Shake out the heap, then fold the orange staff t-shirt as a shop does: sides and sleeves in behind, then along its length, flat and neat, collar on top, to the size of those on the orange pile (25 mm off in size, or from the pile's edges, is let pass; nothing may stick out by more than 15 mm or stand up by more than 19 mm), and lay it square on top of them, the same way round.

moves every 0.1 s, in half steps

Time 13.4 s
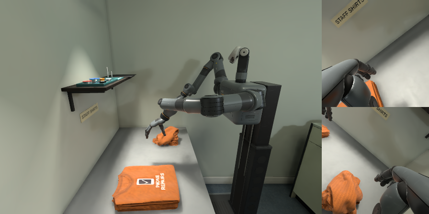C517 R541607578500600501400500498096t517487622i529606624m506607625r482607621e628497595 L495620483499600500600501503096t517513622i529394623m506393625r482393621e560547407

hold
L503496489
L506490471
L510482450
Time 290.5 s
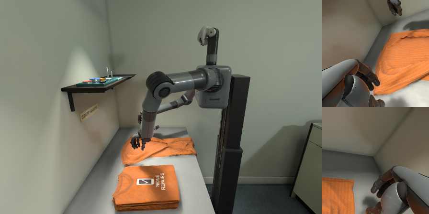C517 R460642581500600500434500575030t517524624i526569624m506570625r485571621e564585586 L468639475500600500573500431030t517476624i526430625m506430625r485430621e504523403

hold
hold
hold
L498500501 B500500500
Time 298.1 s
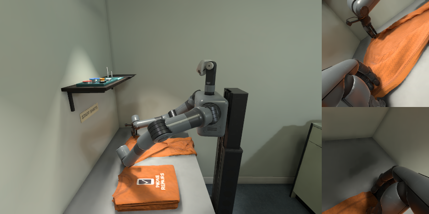C517 R436677586502600493471507596032t517523624i526571624m506571625r485571621e533619571 L441675479496599513528514405032t517477623i526429625m506429625r485429621e503577408

R498506501
hold
Rm500501500
hold
Ri500501501 Lt500502500
Rm500502501
R500506500i500502501
R500508500m500501500
hold
Lt500502501
Rm500499500 L501506502
Ri500503500m500499500
L500508500
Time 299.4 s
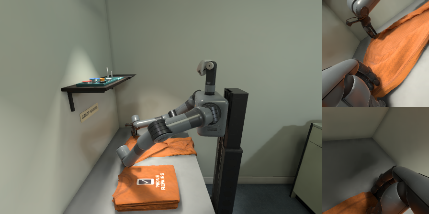C517 R436677587501600494471507596031t517523624i526570625m506571624r485571621e533619571 L441675479496599513528514405032t517477624i526429625m506429625r485429621e503577408

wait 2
Rt500505500i500496500m500496500r500495500 Lt500496500i499506500m500505500r500504500
Lt500495500
Rt500505500m500496500 L500506500i499506500m500505500r500504500
R499508498t500504500i500495500m500495500r500495500 Lt500495500i499506500m500505500r500504500
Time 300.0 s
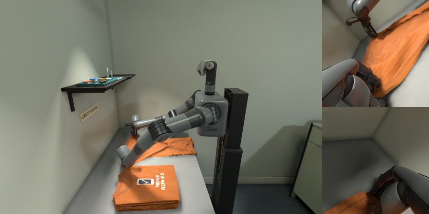C517 R436677587501600494471507596024t517527624i525568625m506567624r486567621e533619571 L441675479496599513528513405024t517475624i525435625m506433625r486433621e503577408

Rt500504500i500495500r500495500 L499506503t500495500i499506500m500505500r500504500
Rt500504500m500495500 Lt500495500i499506500m500505500r500504500
R501510497t500505500i499494500m500495500r500495500 Lt500494500i499507500m500505500r500504500
Rt500505500m500495500r500495500 Lt500494500i499507500m500505500r500504500
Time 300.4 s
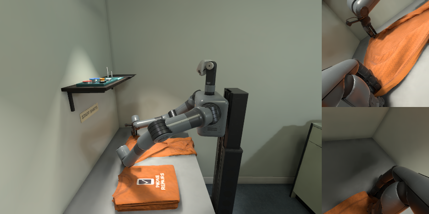C517 R436677587501600494471506596015t517531624i525564625m506561624r486562621e532619570 L441675479496599513528514405013t517470624i525442625m506439625r486437621e503577408

R502508499t500505500i499494500m500495500r500495500 Lt500494500i499507500m500505500r500504500
Rt500505500i499493500m500495500r500495500 Lt500494500i499508499m500506500r500504500
Rt500506500i499493500m500495500r500495500 Lt500493499i499507498m500506499r500504500
Rt500506499i499493499m500495500r500495500 Lt500493499m500506499r500504500
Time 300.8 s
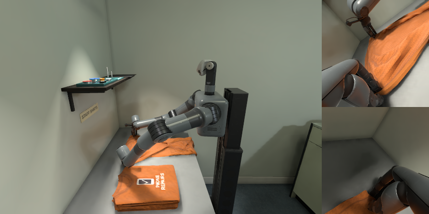C517 R436677587501600493471507596004t517536624i524558626m506555625r487555621e533619571 L441675479496599513528514405002t516466624i524449625m506445625r486442621e503577408

Rt500506499i499492499m500495500r500495500 Lt500492499m500506500r500504500
Rt500507499i499493499m500495500r500495500 L498506501t501497499i500502500r500505500
R500510500t500502499i499493498m500494499r500495500 Lt501492498i500505499m500502499r501506500
Rt501509497m500497498 Lt502480494i499512496m500505497r501507500
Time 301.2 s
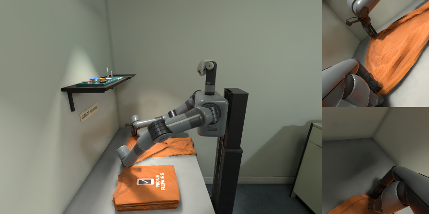C517 R436677587501600493471507596000t517536625i524554626m506552626r487549621e532619571 L441675479496599513528514405000t517465625i524448625m506449626r487448621e503577408

Rt502520493i499488496m500494497 Lt503471489i499517493m500508495
R501508497t504530488i499483493m500491495 L501506502t504468486i498519492m500509495
Rt504532486i498481492m500490495
Lt504468486m500510495
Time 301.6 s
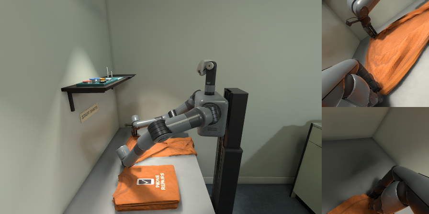C517 R436677586501600493471507596000t516537624i524553626m506553625r487548621e532619570 L441675479496599513528514405000t516464625i524449625m506448625r487453621e503577408

hold
hold
L501508502
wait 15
R499504503499502498500 L497498506
R497500502 L493486511499500498500
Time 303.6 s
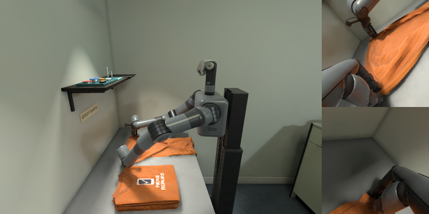C517 R436677586502600493472507596000t515538624i524552625m506553625r487548621e532619570 L441674480496599513528514405000t516464625i524449625m506449625r487453621e502577408

R494494501 L486474520
R493488500 L483466526500498500500
R495488499 L482468529498498501500
R494490497 L480470533496500505500
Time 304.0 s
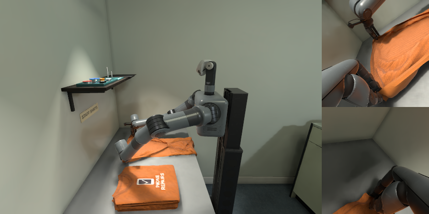C517 R434675586502600493472508596000t515538624i524552625m506553626r487548621e531618570 L437668485496599512529513405000t516464625i524449625m506449625r487453621e500573412

R494492497 L479476535492500507500
R494494497 L477480536492500507500
R495496499 L479482540494500506500
R494494497 L480486542494500506500
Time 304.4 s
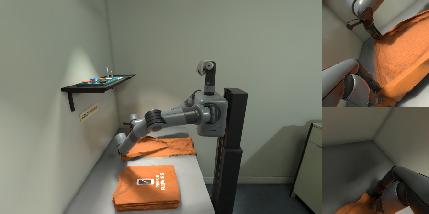C517 R433673586502600493472508596000t515538624i524552625m506553626r487548621e530617569 L432664494491599507528509404000t516464625i524449625m506449625r487453621e498569419

R494494494 L481492543493500508500
R494496494 L484494544493498508500
R495498496 L484496544492498507500
R495496496 L485496546492500507500
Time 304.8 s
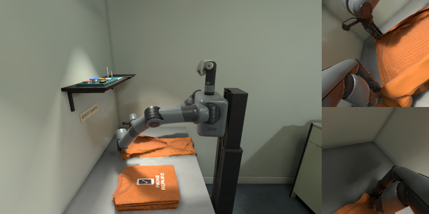C517 R431673584502600493472508596000t515538624i524552625m506553626r487548621e528615568 L428662503486599501528505404000t516464625i524449625m506449625r487453621e496568429

R495496496 L488500546494500506500
R497496495 L488504544496500505500
R497498495 L492512537
R497498495 L494516534
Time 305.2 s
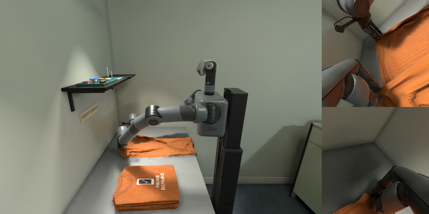C517 R431672584502600493472508596000t515538624i524552625m506553626r487548621e527615567 L426664512483599499528504404000t516464625i524449625m506449625r487453621e495569439

L496516525
R499498498 L497512518
L499506510
R500500500
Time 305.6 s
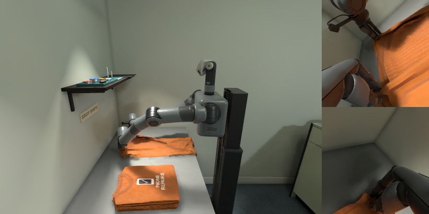C517 R430672583502600493472508596000t515538624i524552625m506553626r487548621e527615567 L425666516483599499528504404000t516464625i524449625m506449625r487453621e495573444

hold
hold
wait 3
L499504503
L498508508
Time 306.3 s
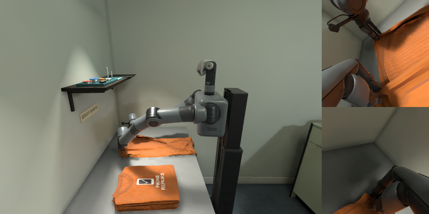C517 R430672583502600493472508596000t515538624i524552625m506553626r487548621e527614567 L425667516483599499528504404000t516464625i524449625m506449625r487453621e495574444

L498514513501500502500
L498516513
L499516510
L500516507
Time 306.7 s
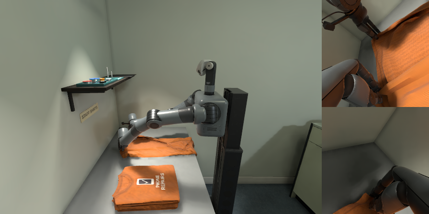C517 R430672583502600493472508596000t515538624i524552625m506553626r487548621e527615567 L425670518483598499528504404000t516464625i524449625m506449625r487453621e496578447

L499514505
L499508505
L499504503
L500502500
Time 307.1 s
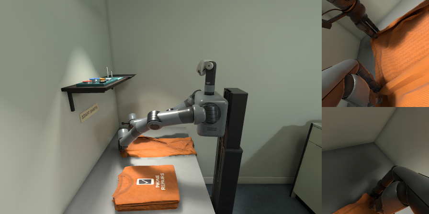C517 R430672583502600493472508596000t515538624i524552625m506553626r487548621e527615567 L424672519482598499528504404000t516464625i524449625m506449625r487453621e496580448

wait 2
Lm500509495r500499500
Lt503477491i499511495m500503497r500495501
Lt501495497i501495500m500492499r499490500
Lt500508499i501486500m500485499r498479502
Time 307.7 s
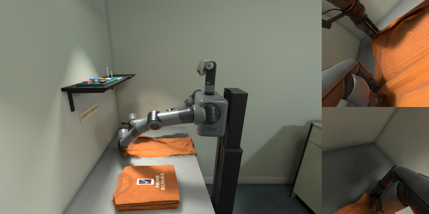C517 R430672583502600493472508596000t515538624i524552625m506553626r487548621e527615567 L424672519482598500528505404000t517462624i524446626m506446625r487449621e496580448

Lt500512499i501486499m500486499r499484501
Lt500514500i501487499m500490500r499490499
Lt500506500i501495499m500496500
Li500499500m500500501r500499499
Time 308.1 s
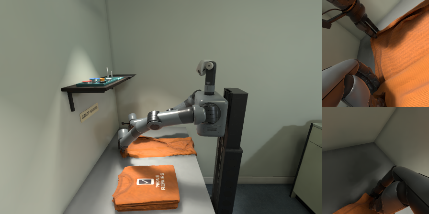C517 R430672583502600493472508596000t515538624i524552625m506553626r487548621e527615567 L424672519482598499528504404026t517474623i525432624m506432624r486433621e496580448

hold
Lm500501500
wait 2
L501494518
L498486533
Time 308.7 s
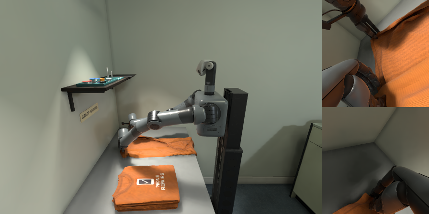C517 R430672583502600493472508596000t515538624i524552625m506553626r487548621e527615567 L424671522483598500528505404025t517474623i525433625m506433624r486432621e497580449

L500462528500498500500
L501440509502496499500
L504438486502486496500
L508454465503476494500
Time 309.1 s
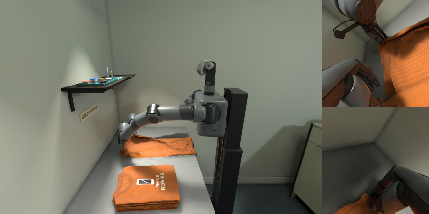C517 R430672583502600493472508596000t515538624i524552625m506553626r487548621e527614567 L425660522484599499535505407025t517474623i525433625m506433624r486432621e496571449

L510462446503472494500
L514468432503470494500
L517474425504470495500
L517480425503472494500
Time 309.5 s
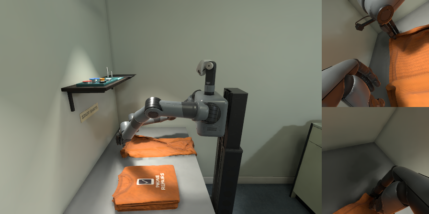C517 R430672583502600493472508596000t515538624i524552625m506553626r487548621e527614567 L428654507488599500556506417025t517474623i525433625m506433624r486432621e496557436

L516486428502472492500
L515490434502472492500
L514490436501472490500
L514492436501472490500
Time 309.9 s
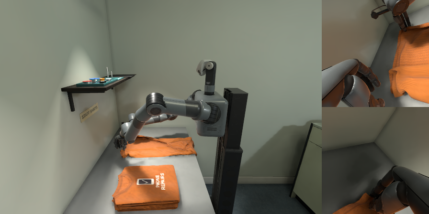C517 R430672583502600493472508596000t515538624i524552625m506553626r487548621e527614567 L431651493495600500572504431025t517474623i525433625m506433624r486432621e499550425

L514494441500474493500
L515496445500476493500
L511496459500482493500
L507500473500488496500
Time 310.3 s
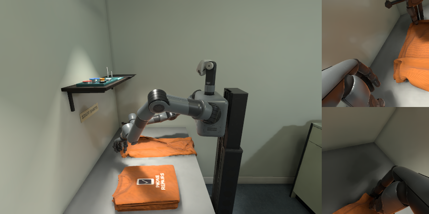C517 R430672583502600493472508596000t515538624i524552625m506553626r487548621e527614567 L434650482499600501583501444025t517474623i525433625m506433624r486432621e502545420

L504500486499494498500
L501500495499498498500
hold
hold
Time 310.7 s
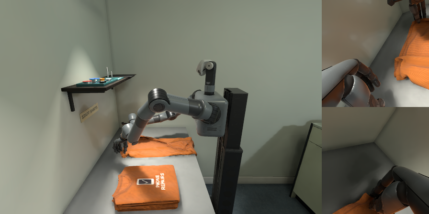C517 R430672583502600493472508596000t515538624i524552625m506553626r487548621e527615567 L435650481500600500584500445025t517474623i525433625m506433624r486432621e502543419

hold
hold
R499490494502500503500
R496480486504498507500
R496472477503498510500
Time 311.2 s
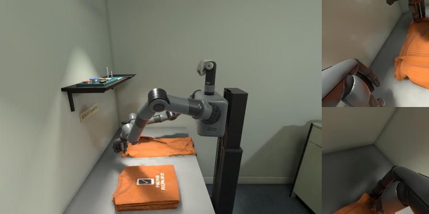C517 R430670582500600494471506596000t515538624i524552625m506553626r487548621e528615567 L435650481500600500584500445025t517474623i525433625m506433624r486432621e502543419

R495470471505498513500
R493476465505498513500
R491482461504496511500
R489486458503496510500
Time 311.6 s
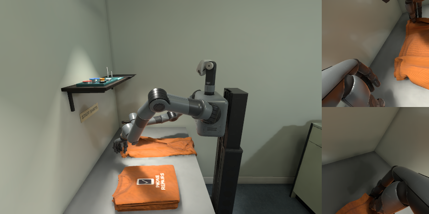C517 R428664575490600498469499595000t515538624i524552625m506553626r487548621e530618567 L435650481500600500584500445025t517474623i525433625m506433624r486432621e502543419

R491490457503498510500
R492492454503498510500
R492496454502498508500
R493502456500498504500
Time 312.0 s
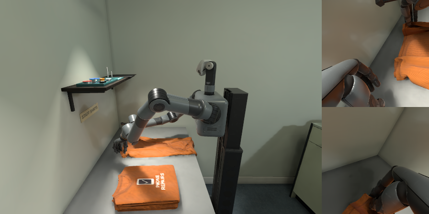C517 R426663565484599500468495594000t515538624i524552625m506553626r487548621e530619563 L435650481500600500584500445025t517474623i525433625m506433624r486432621e502543419

R494506457
R494510462
R495512464
R498512473
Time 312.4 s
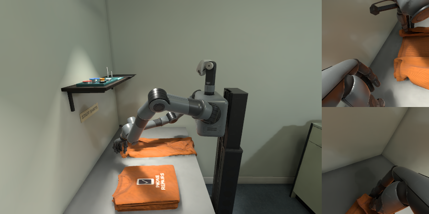C517 R424665556483599500467495594000t515538624i524552625m506553626r487548621e528618558 L435650481500600500584500445025t517474623i525433625m506433624r486432621e502543419

R498510480
hold
hold
hold
hold
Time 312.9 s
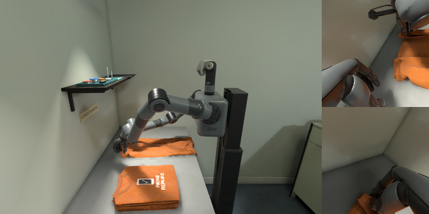C517 R424666554483599500467495594000t515538624i524552625m506553626r487548621e527618556 L435650481500600500584500445025t517474623i525433625m506433624r486432621e502543419

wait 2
R501496509503500501500
R500494521504500500500e501496518
R503494533504500500500
R503494542504500500500
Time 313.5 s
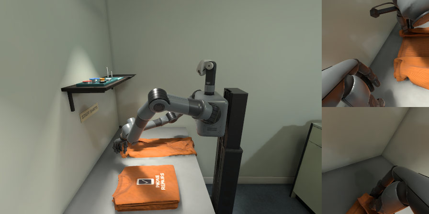C517 R424665558483599502467492594000t515538624i524552625m506553626r487548621e528618559 L435650481500600500584500445025t517474623i525433625m506433624r486432621e502543419

R504496544506502499500
R504498544507502500500
R506502543507500500500 L500500500
R507504544509500499500
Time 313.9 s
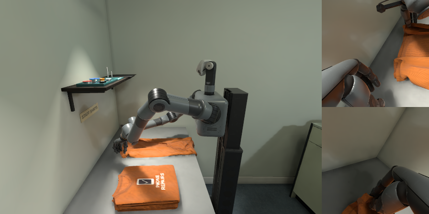C517 R425665568483598507468488594000t515538624i524552625m506553626r487548621e529618563 L435650481500600500584500445025t517474623i525433625m506433624r486432621e502543419

R508508542509502499500
R510514541512502500500
R510520538512502500500
R509522536510502501500
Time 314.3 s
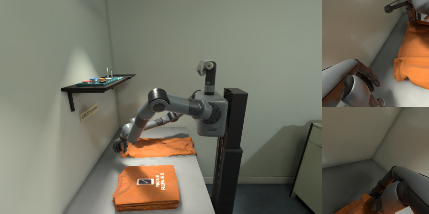C517 R427668577484598515469480593000t515538624i524552625m506553626r487548621e531619566 L435650481500600500584500445025t517474623i525433625m506433624r486432621e502543419

R510522533509502504500
R507520528509500504500
R505518520508500502500
R505514513505502501500
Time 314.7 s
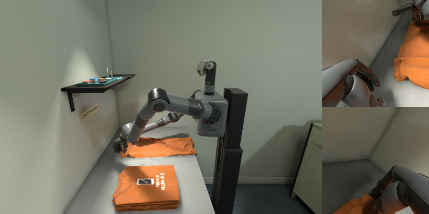C517 R429672583482596522469474592000t515538624i524552625m506553626r487548621e533621568 L435650481500600500584500445025t517474623i525433625m506433624r486432621e502543419

R503508505
hold
hold
hold
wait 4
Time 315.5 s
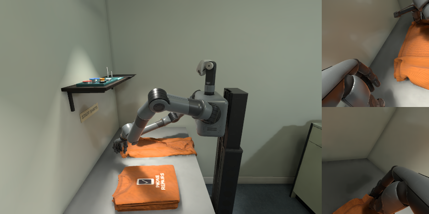C517 R429673584482596523470473592000t515538624i524552625m506553626r487548621e533621568 L435650481500600500584500445025t517474623i525433625m506433624r486432621e502543419

R499494491506500503500
R499490482515500505500
R497488471517502506500
R496490465517502506500
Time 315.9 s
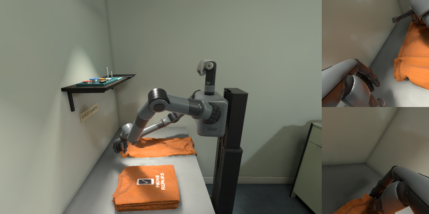C517 R428671580478592532472463588000t515538624i524552625m506553626r487548621e532621565 L435650481500600500584500445025t517474623i525433625m506433624r486432621e502543419

R493492460
R493494460504500502500
R492496458
R492498458
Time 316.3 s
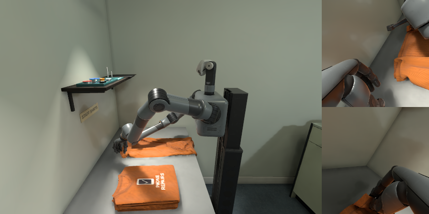C517 R427670571477591535473459587000t515538624i524552625m506553626r487548621e530620559 L435650481500600500584500445025t517474623i525433625m506433624r486432621e502543419

R492498458
R493500460
R494502462
R496502465
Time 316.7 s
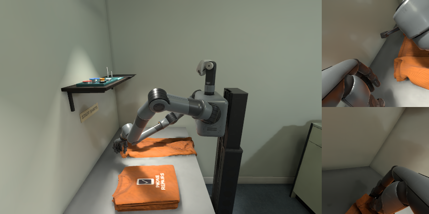C517 R425670562477591535473459587000t515538624i524552625m506553626r487548621e527618552 L435650481500600500584500445025t517474623i525433625m506433624r486432621e502543419

R498502473
R497500483
R499500491
hold
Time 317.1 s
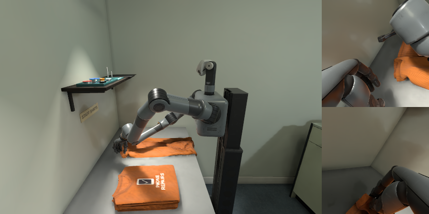C517 R425670559477591535473459587000t515538624i524552625m506553626r487548621e526617548 L435650481500600500584500445025t517474623i525433625m506433624r486432621e502543419

hold
hold
R499502498496500498500
R499502494491500496500
R497502490485498495500
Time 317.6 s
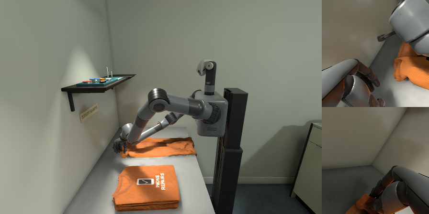C517 R425670558478592532472462588000t515538624i524552625m506553626r487548621e526617548 L435650481500600500584500445025t517474623i525433625m506433624r486432621e502543419

R497504490482498492500
R498504489482498492500e495494507
R498502489485500495500e495494507
R499502494488500495500
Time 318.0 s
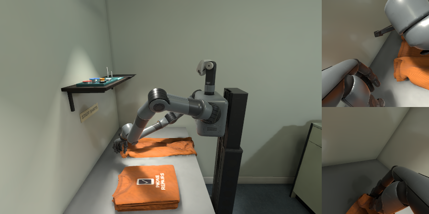C517 R424672556483596520470475592000t515538624i524552625m506553626r487548621e525616550 L435650481500600500584500445025t517474623i525433625m506433624r486432621e502543419

R497500495491500496500
R499500498
hold
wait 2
Rt505528488i499484493m500490495r500501500
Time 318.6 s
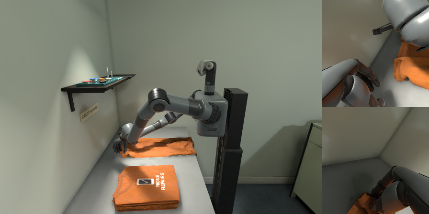C517 R424672555485597516469480593000t515538624i524552625m506553626r487548621e525616550 L435650481500600500584500445025t517474623i525433625m506433624r486432621e502543419

Rt503515494i500494497m500498497r499507501
Rt502497498i501508499m500509499r499513501
Rt502488499i501514499m500509498r499515500
Rt502486500i501515499m500513500r499510499
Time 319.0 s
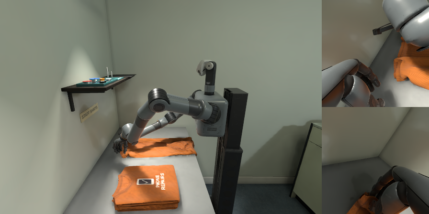C517 R424672555485597516469480593012t517533623i525561624m506561624r486561621e525616550 L435650481500600500584500445025t517474623i525433625m506433624r486432621e502543419

Rm500508500r499507499
Rt500496501i500504501r500505500
hold
Ri500499500
hold
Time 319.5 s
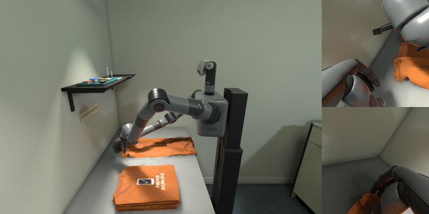C517 R424672555485597516469480593025t517526624i525567624m506568624r486567621e525616550 L435650481500600500584500445025t517474623i525433625m506433624r486432621e502543419

hold
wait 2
R500500496495498499500
R498500489489498497500
R500498484485498495500
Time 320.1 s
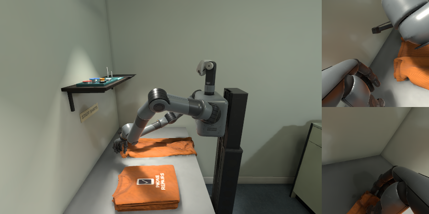C517 R424672554486598511468485594025t517526624i525567624m506568624r486567621e525616550 L435650481500600500584500445025t517474623i525433625m506433624r486432621e502543419

R500498479483496494500
R499500478484498496500
R499500478486498496500
R499500478
